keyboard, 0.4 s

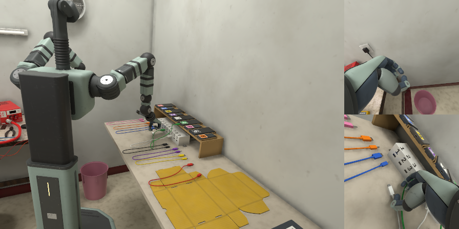R -74 619 1395, -6 100 7, 77 0 64, 15, tips 14 19 90, 14 57 92, 5 36 62, -8 34 56. L -608 446 1642, 31 87 39, 78 0 -63, 1, tips 15 -30 90, 15 -49 91, 6 -36 62, -8 -34 55. Base. Camera 647, 3 33 94, 100 -8 0

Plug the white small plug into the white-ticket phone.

R> d6 f6 i1 q3 j1 x2 index 1 -2 -1 middle 0 1 0 ring 0 1 1 L> x1
